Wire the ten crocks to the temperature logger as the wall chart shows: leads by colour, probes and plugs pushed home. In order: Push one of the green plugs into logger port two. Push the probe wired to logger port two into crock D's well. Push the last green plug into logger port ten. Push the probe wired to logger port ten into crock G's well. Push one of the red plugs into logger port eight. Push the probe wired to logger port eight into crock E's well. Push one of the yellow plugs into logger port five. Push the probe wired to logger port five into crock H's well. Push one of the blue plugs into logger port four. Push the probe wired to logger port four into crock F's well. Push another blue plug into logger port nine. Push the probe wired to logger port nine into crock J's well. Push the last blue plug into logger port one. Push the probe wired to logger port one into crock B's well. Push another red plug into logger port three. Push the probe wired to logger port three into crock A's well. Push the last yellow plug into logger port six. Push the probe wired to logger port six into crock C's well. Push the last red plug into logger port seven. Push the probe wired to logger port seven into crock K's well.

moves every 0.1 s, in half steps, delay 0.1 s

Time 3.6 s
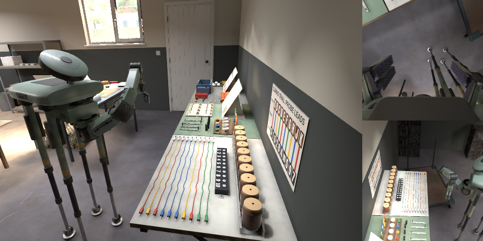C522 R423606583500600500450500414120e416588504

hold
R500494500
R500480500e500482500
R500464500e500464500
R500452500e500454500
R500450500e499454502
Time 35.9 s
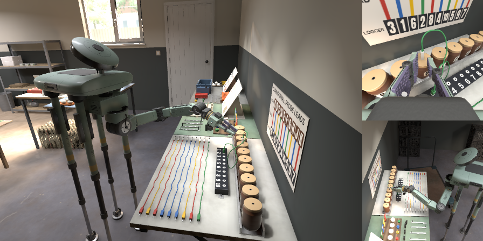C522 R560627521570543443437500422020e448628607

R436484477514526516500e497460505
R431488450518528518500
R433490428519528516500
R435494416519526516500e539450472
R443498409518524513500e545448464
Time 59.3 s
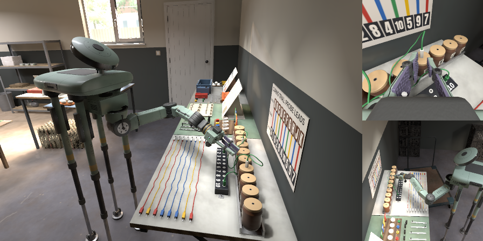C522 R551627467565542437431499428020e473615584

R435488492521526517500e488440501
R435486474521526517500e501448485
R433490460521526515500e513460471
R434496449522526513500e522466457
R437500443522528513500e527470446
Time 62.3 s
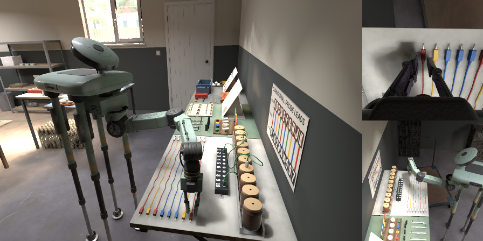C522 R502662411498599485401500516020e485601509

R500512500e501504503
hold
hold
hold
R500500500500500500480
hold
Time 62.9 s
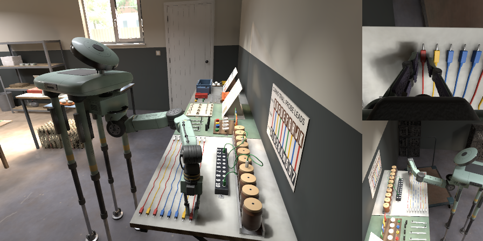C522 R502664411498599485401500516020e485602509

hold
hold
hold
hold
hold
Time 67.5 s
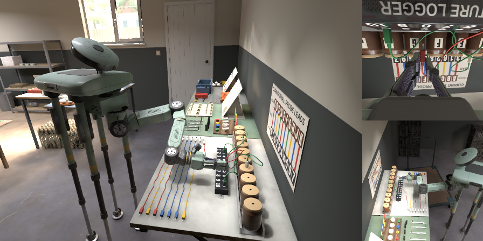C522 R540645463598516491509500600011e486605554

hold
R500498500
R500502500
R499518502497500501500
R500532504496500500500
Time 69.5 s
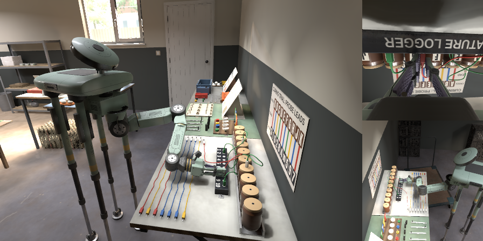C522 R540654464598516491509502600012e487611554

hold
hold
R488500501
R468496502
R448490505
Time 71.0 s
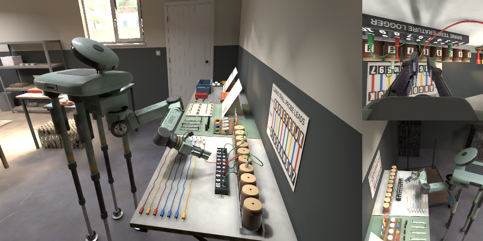C522 R522639484585551516481500598020e482598562

R506484581493470528500e469468549
R508488582492470525500e473492549
R507492584491470522500e473500549
R509496585489470521500e463478546
R509498585490468520500e464480545
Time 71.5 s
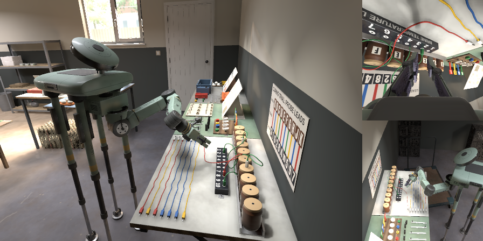C522 R524636506563571531455501589020e473592575

R507500584488468519500e470500541
R505506583489468517500e475512541
R505510583490466515500e477514538
R506512577488466514500e471494530
R505512574487464512500e469482527
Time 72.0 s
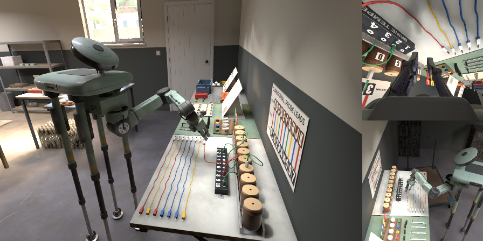C522 R525637529540583539430500572020e465591587

R503514573489462508500e474494525
R503518569490464506500e481510524
R503520560490464506500
R503520555493462505500
R503522551494462504500e493506510
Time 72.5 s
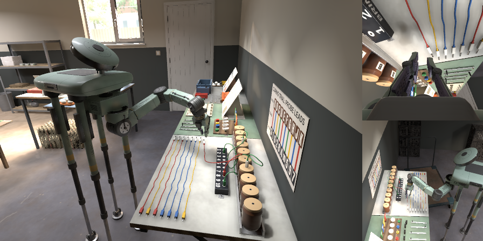C522 R526642549518590540408500540020e458593594

R503522547495462502500e490484502
R504522540497462501500e495484497
R504520529497466501500e501498498
R504516520500474500500
R503510513500484500500
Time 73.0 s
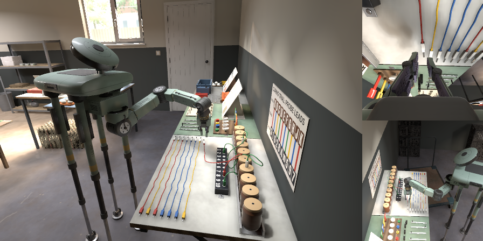C522 R527647558504592540401500511020e457591595

R500504504500492500500
hold
hold
R501534498500498500500
R503566499500494500500
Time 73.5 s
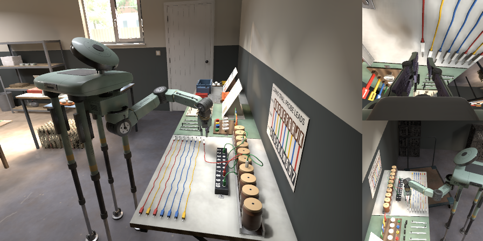C522 R527651559502591540400500505020e459593594

R503568499
R500550500e505520503
R498530499
R500518500
hold
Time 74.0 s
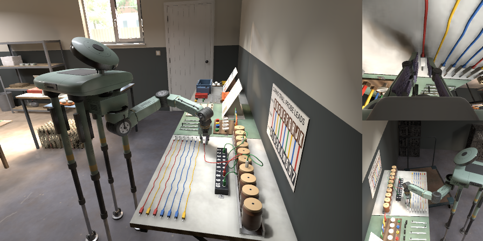C522 R527663559501591541400500503020e460599595

hold
R500500500500500500480
hold
hold
hold
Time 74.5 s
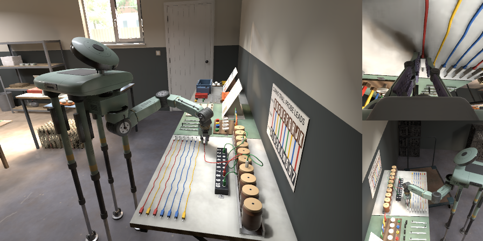C522 R527663559501591541400500503012e461599595

hold
hold
hold
hold
R506484496494494499500
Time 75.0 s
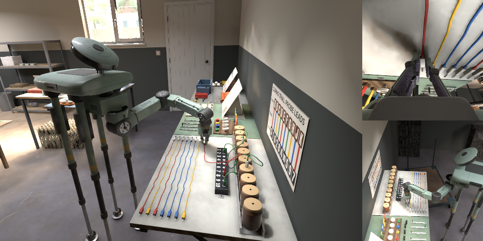C522 R527663559501591541400500503011e461599595

R513464491485488499500
R521446488476480499500
R527436487471476499500e500490496
R531434487470476496500e501486494
R535432484471476495500
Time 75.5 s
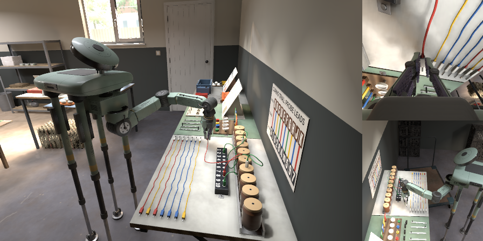C522 R533649556497598520401500485011e461597594

R538432483470476494500
R538436483470478494500
R538436483471478492500
R541434480471478487500e504490491
R542436479471478487500e504488491
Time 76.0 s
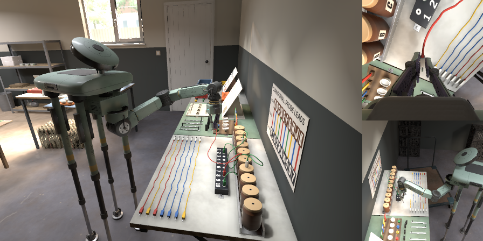C522 R543632552502600494406500466011e463597592

R543436477471478487500e504494491
R545440473471478486500e507496490
R545440469471478483500e503496495
R545440464471480481500
R545444464471480481500
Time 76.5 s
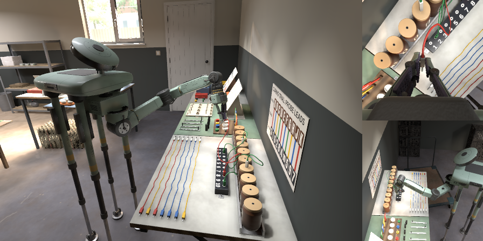C522 R555615545519593470415500447011e465594589

R544448457472480479500
R542450452472482479500
R541454445473482478500e501508503
R539460437472482475500e501514507
R533468429473484473500e495522513
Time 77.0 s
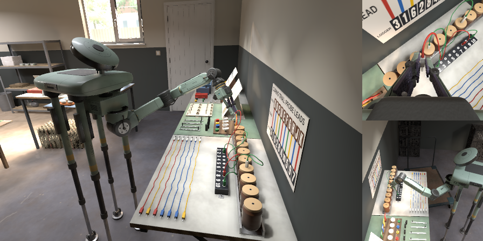C522 R567602532542578453426500433011e466596588

R528478422473486473500
R520496412475486474500
R513514399475488474500
R499536403479492476500e497544514
R489560410481494479500e498546513
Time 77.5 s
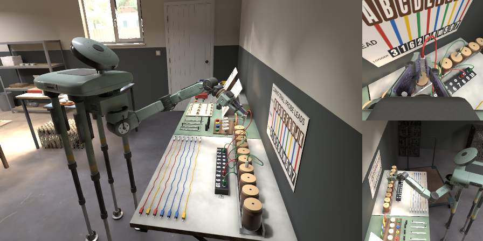C522 R573600508564553445435500424011e467604590

R483580431487498487500e499552511
R481594448491500491500e496558512
R488582471e496546509
R493562487499500497500e498534504
R497534496
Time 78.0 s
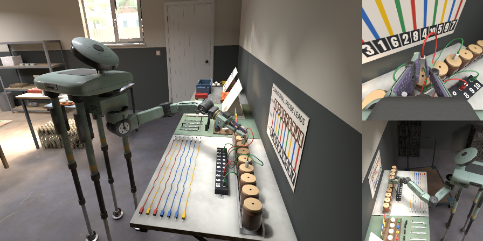C522 R570620494570541442437500423011e466617593

R500512500
hold
hold
R499512502497500501500
R498522504496500500500
R499526502
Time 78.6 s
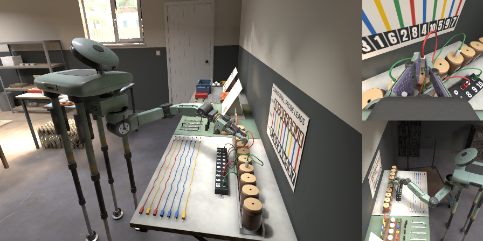C522 R569624494570541442437500423011e466620593

R500526500
R500530500
R500534500502500501500
R503534499503500504500e501506498
R504532500504500506500e501500498
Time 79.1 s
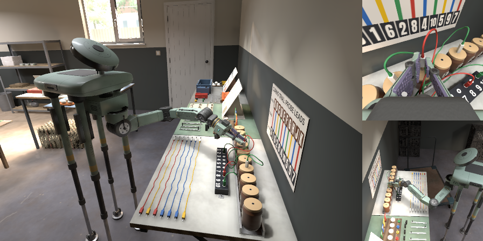C522 R569631494571540442437499423011e465626594

R503532499e501504498
R502534496e501508498
R502524496e500504500
R501522498
R501514498501500503500
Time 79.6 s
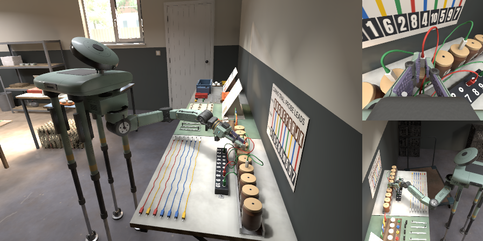C522 R569634494571540442437499423011e465627594

R500506500499500502500
R500504500
hold
R499504497502500501500
hold
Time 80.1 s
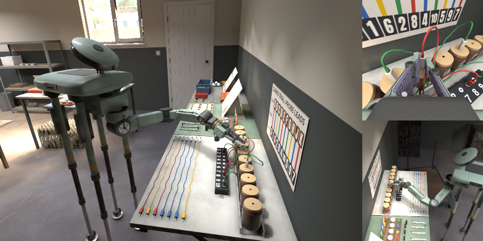C522 R569634494571539441437498423011e464627594

hold
R501488498
R501472498
R500460500
R497452501e503470499
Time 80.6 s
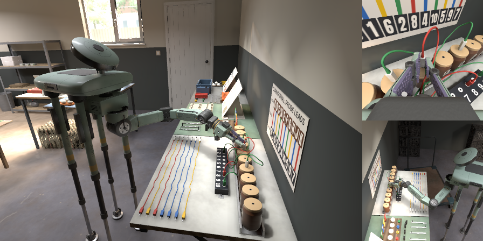C522 R570633494570541442437499423011e465625594

R497458501
R500480500
R503490499
R500496500
hold
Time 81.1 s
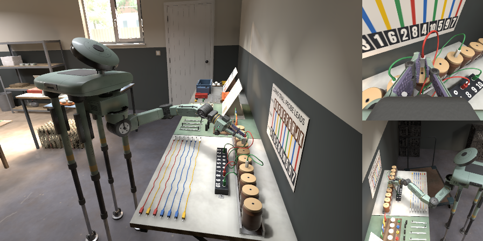C522 R569624494571540442437499423011e465620593

hold
hold
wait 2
R500502500
hold
hold
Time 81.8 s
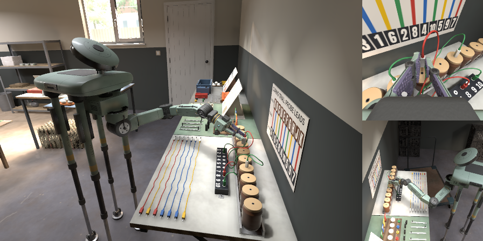C522 R569624494571540442437499423011e465621593

hold
R496508503
R495514506
R496512504
R500506500
R512502490
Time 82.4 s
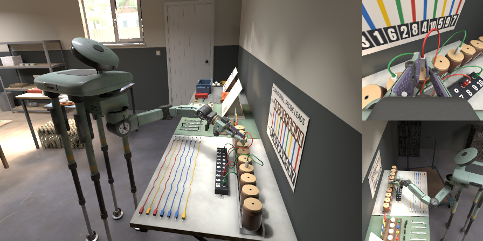C522 R568626495571540442437499423011e464622594

R522500482
R525500477
R525500477501500498500
R515500488
R504500497e500492500
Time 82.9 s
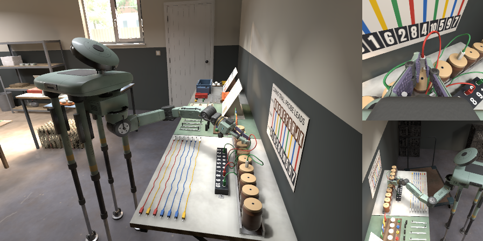C522 R574627490571540442436499423011e469622589

R486496511
R474492521
R476490521
R484486514
hold
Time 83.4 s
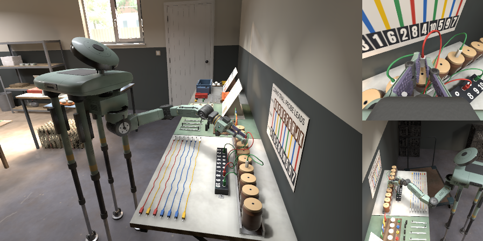C522 R570625494571540442437499423011e466621593

hold
hold
R502508501
R502516501
R502522501
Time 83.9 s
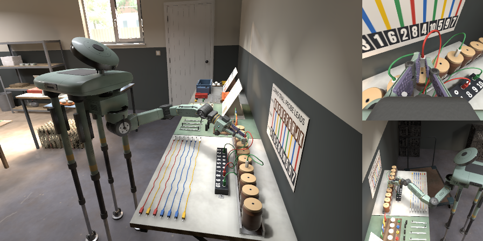C522 R569625494571540442437499423011e465621593

R500524500
R500528500e496508504
R500534500502500501500e500506500
R502532501503500504500e501510498
R504532500504500506500
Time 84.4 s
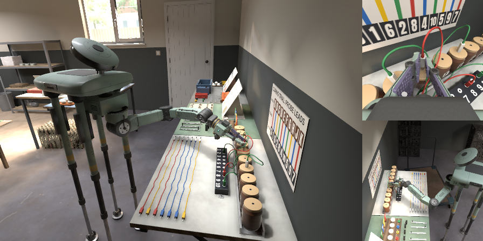C522 R569631494571539442436500423011e465624594

R503530499
R502534496
R501524498
hold
R500508500501500503500
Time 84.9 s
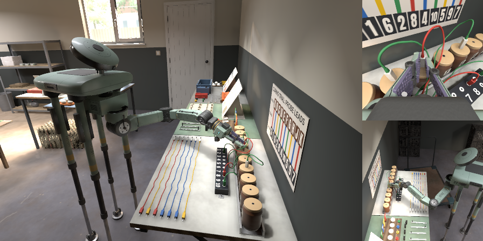C522 R569634494571540442437500423011e465627594

R500500500500500500500
R500498500498500499500
hold
hold
hold
R500498500500500500510
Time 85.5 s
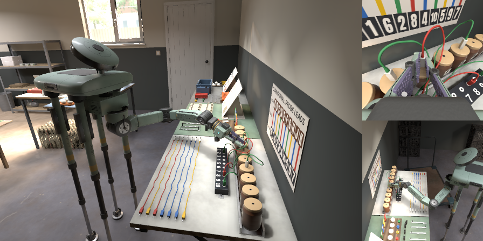C522 R569634494571540442437499423011e464627594

R500498500500500500509
hold
hold
R496500503
R485492512
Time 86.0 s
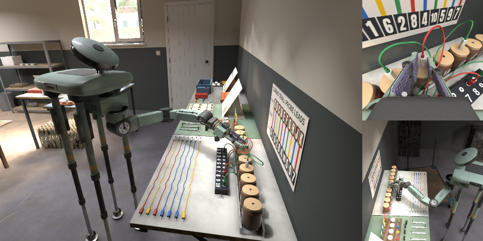C522 R569634494571540442437499423020e464627594

R471482526e472490529
R456472538e460482540
R445466542502502501500
R440472530507510508500
R437478513513520513500
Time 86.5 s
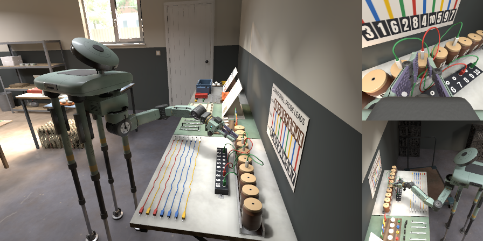C522 R557627503569542441435500424020e454622603

R431484486517526515500
R430488460519528516500e509452491
R429490437521528517500e525446477
R430494426521526517500e534452468
R430498418520526514500e542456456
